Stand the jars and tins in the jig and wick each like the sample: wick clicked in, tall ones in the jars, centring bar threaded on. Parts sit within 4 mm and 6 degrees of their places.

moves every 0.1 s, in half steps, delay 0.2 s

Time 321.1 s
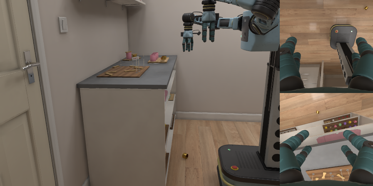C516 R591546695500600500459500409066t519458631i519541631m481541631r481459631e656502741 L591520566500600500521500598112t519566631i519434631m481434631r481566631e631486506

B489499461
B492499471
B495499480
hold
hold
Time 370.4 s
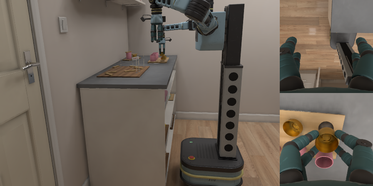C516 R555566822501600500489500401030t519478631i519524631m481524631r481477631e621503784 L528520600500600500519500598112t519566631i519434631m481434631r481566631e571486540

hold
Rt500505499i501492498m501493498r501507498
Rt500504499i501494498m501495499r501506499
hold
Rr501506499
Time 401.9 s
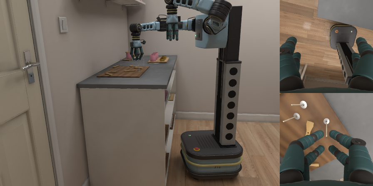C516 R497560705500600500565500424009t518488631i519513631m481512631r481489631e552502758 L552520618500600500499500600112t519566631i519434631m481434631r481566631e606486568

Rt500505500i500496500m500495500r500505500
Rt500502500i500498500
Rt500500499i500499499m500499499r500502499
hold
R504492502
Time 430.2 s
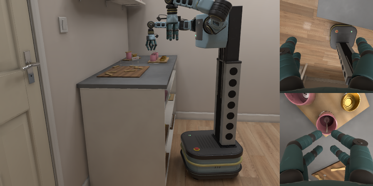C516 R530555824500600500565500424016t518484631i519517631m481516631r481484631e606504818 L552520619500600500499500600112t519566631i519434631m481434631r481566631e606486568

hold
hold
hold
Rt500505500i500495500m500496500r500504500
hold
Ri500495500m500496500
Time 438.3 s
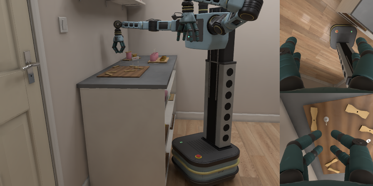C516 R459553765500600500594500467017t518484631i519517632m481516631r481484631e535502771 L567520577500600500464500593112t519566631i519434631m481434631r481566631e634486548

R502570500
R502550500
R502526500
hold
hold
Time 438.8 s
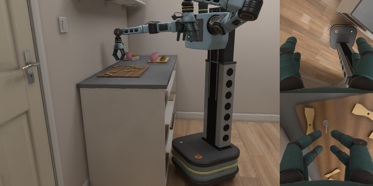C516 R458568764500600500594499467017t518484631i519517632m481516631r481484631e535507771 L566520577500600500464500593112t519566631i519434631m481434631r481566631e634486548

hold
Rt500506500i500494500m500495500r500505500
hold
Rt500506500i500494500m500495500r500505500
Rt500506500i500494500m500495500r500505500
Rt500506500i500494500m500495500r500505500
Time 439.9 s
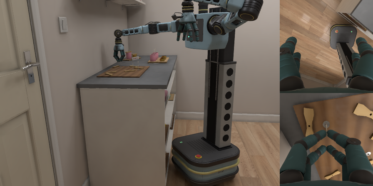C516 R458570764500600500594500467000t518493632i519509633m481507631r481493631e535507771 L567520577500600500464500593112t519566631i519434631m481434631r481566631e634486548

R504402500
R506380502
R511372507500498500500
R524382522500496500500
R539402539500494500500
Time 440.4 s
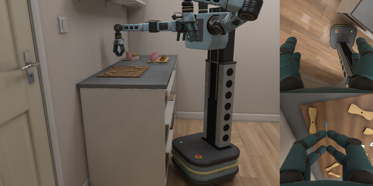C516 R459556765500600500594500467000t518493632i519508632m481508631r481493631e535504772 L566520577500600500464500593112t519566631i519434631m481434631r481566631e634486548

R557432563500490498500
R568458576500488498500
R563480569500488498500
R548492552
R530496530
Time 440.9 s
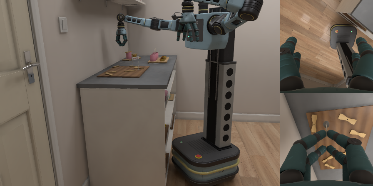C516 R466538773499600499596500471000t518493632i519508632m481508631r481493631e541500777 L567520577500600500464500593112t519566631i519434631m481434631r481566631e634486548

hold
hold
hold
hold
R502500500500498500500 B500500499
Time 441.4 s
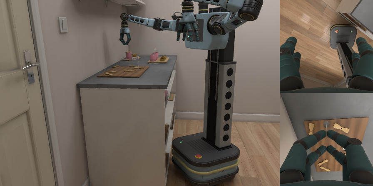C516 R472537780500600500597500474000t518493632i519508632m481508631r481493631e546501781 L566520577500600500464500593112t519566631i519434631m481434631r481566631e634486548

B499498493
R502500498 B497495481
B495491466
R504500504 B493488452
B490485441
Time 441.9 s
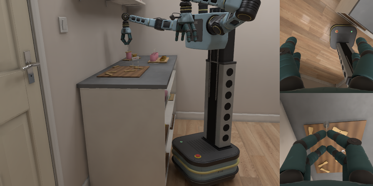C516 R476537786500600500596500472000t518493632i519508632m481508631r481493631e549501784 L563520579500600500468500595112t519566631i519434631m481434631r481566631e632486549

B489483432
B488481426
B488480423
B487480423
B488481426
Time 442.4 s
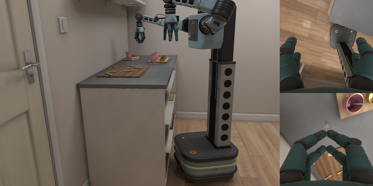C516 R508537827500600500587500450000t518493632i519508632m481508631r481493631e576501806 L545520606500600500490500600112t519566631i519434631m481434631r481566631e606486559

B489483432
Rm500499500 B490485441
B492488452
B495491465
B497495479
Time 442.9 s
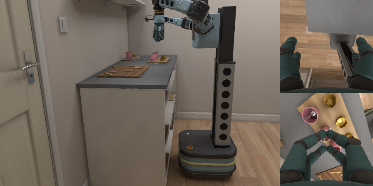C516 R552537861500600499572500431000t518494631i519507631m481508631r481493631e614501824 L534520637500600500515500599112t519566631i519434631m481434631r481566631e580486577

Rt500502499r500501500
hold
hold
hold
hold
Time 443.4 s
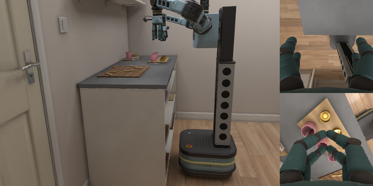C516 R561537866500600500569500427000t518494631i519507631m481507631r481493631e625501827 L532520644500600500520500598112t519566631i519434631m481434631r481566631e574486583

R498502496500496500500
R489506491500488500500t500499500i500500499m500501500r500499500
R475512482500476500500t500494500i500505500m500506500r500494500
R466520477500466500500t500489500i500510500m500510500r500490500
R458526473500458500500t500490500i500510500
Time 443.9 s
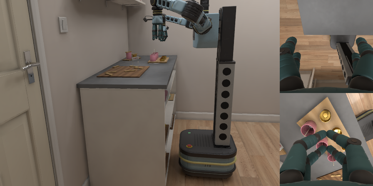C516 R560538866500600499571500430000t518493631i519508631m481508631r481492631e624501827 L532520644500600500520500598112t519566631i519434631m481434631r481566631e574486583

R454528470500454502500m500506500r500494500
R450530470500452502500r500497500
R450530468500452502500
R450530468500452502500
R450530468500452500500
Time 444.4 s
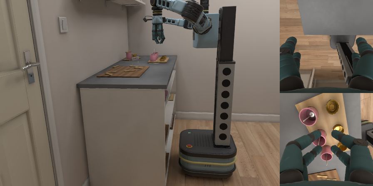C516 R552543861500600499587499451019t518482631i519518631m481517631r481483631e619501827 L532520644500600500520500598112t519566631i519434631m481434631r481566631e574486583

R452528470502452500500
R456526470502456500500
R466522477500464502500
R475514482500474502500
hold
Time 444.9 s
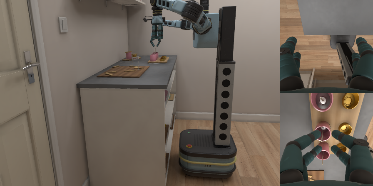C516 R541550854501600500599499486020t518482631i519518631m481518631r481482631e612502826 L532520644500600500520500598112t519566631i519434631m481434631r481566631e574486583

R494502494
hold
hold
hold
R502500500496502502500
R502502500490504501500
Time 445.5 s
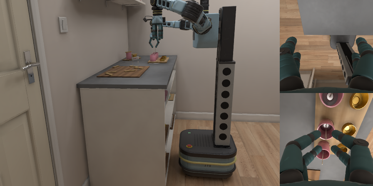C516 R538551852500600500600500495020t518482631i519518631m481518631r481482631e610503825 L532520644500600500520500598112t519566631i519434631m481434631r481566631e574486583

R502506502484508503500
R502508502480512502500
R502510502480512502500
R502514500482510503500
R502528500488506501500
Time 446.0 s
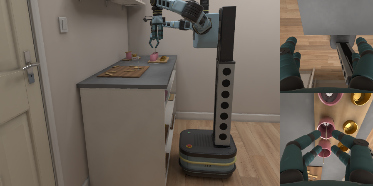C516 R538552853499600491599500490020t518482631i519518631m481518631r481482631e608503825 L532520644500600500520500598112t519566631i519434631m481434631r481566631e574486583

R502542498
R502548500
R500544498
R502528498
hold
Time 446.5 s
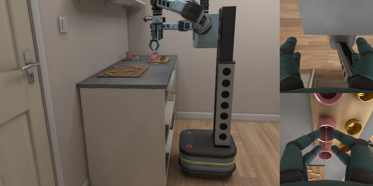C516 R538560853498599484599500486020t518482631i519518631m481518631r481482631e606506824 L532520644500600500520500598112t519566631i519434631m481434631r481566631e574486583

R502502498
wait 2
Rt500501500i500499500m500499500r500501500
Ri500498500m500498500
Rt500503500i500496500m500497500r500503500
Rt500502500i500498500m500498500r500501500
Rt500502500i500498500m500498500r500502500
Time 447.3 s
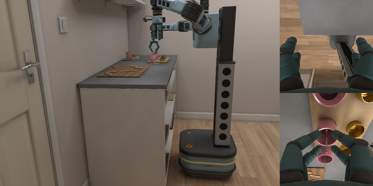C516 R538562853498599484599500486019t518483631i519518631m481517631r481483631e606507824 L532520644500600500520500598112t519566631i519434631m481434631r481566631e574486583

Ri500498500
R502500498i500499500
R502504498
R502510498
R502514498
R502514498
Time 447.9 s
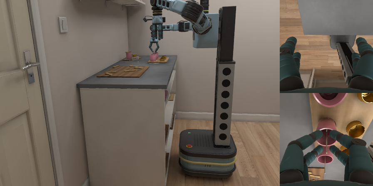C516 R538563853498599484599500486013t518485631i519514631m481514631r481485631e606507824 L532520644500600500520500598112t519566631i519434631m481434631r481566631e574486583

hold
R502504498
hold
hold
Rt500505500i500495500m500495500r500504500
hold
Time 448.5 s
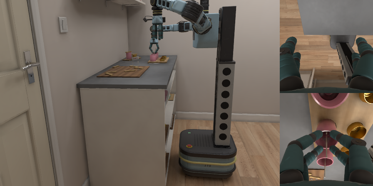C516 R538565853498599484599500486013t518485631i519514631m481514631r481485631e606508824 L532520644500600500520500598112t519566631i519434631m481434631r481566631e574486583

R502502498t500505500i500495500m500495500r500504500
Rt500506500i500495500m500495500r500505500
Rt500505500i500495500m500495500
R502502498t500505500i500495500m500495500r500505500
R502496500t500502500i500499500r500505500
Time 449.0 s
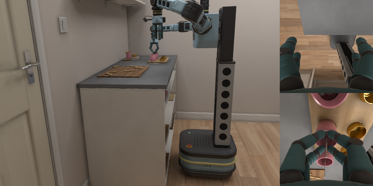C516 R538565853498599484599500486001t518492631i519509631m481508631r481490631e606508824 L532520643500600500520500598112t519566631i519434631m481434631r481566631e574486583

R502488500t500503499i500496498m500497499r500503499
R502482500
R502478498t500504498i500494498m500496498r500504498
R502482496m500496498
hold
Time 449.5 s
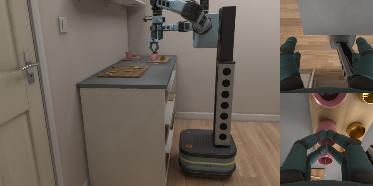C516 R538564853498599484599500486000t518494632i519507631m481506631r481493631e606507824 L532520644500600500520500598112t519566631i519434631m481434631r481566631e574486583

hold
hold
hold
R502488498
R502478498
R502468498
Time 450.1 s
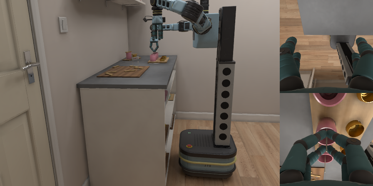C516 R538562853498599484599500486000t518494631i519507632m481506631r481493631e606507824 L532520644500600500520500598112t519566631i519434631m481434631r481566631e574486583

R502462498
R502460498
R502460500
R502460500
R502460498
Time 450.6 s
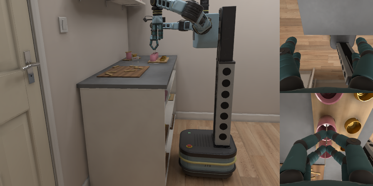C516 R538556853498599484599500486000t518494631i519507632m481506631r481493631e606505824 L532520644500600500520500598112t519566631i519434631m481434631r481566631e574486583

R502458498
R502458498
R508464497
R516470495
R533480491502500500500
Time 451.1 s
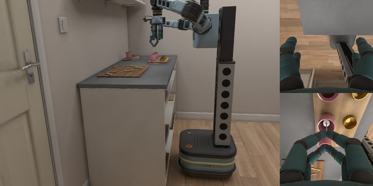C516 R538548853498599484599500486000t518494631i519507632m481506631r481493631e606503824 L532520644500600500520500598112t519566631i519434631m481434631r481566631e574486583

R550488482504500500500
R563496471508500499500
R569498461514500497500
R570498455516500497500
R566498453518500495500
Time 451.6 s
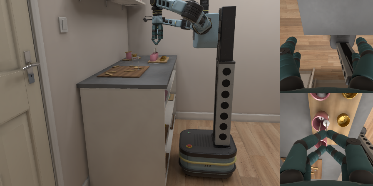C516 R545544851498599486599501486000t518494631i519507632m481506631r481493631e615502826 L532520644500600500520500598112t519566631i519434631m481434631r481566631e574486583

R557500458514500497500
R547500468510500497500
R530500480506500498500
hold
R506498494
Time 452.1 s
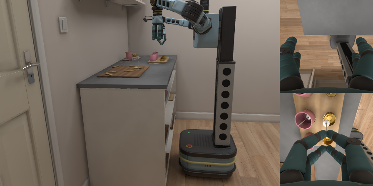C516 R556544844499600498599501486000t518494631i519507632m481506631r481493631e631503827 L532520644500600500520500598112t519566631i519434631m481434631r481566631e574486583

hold
R502498498
hold
R502504498
R504516498
R504538498
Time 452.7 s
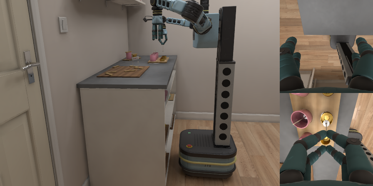C516 R559544842500600500599500486000t518494631i519507632m481506631r481493631e633503827 L532520644500600500520500598112t519566631i519434631m481434631r481566631e574486583

R504564498
R504580498
R504586498
R504574498
R502558498
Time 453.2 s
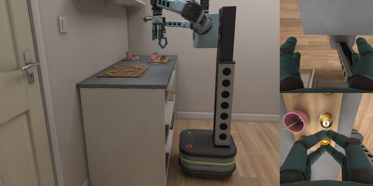C516 R559555842500600499599500486000t518494631i519507632m481506631r481493631e634503827 L532520644500600500520500598112t519566631i519434631m481434631r481566631e574486583

R502538498
R502528498
R502518498
hold
hold
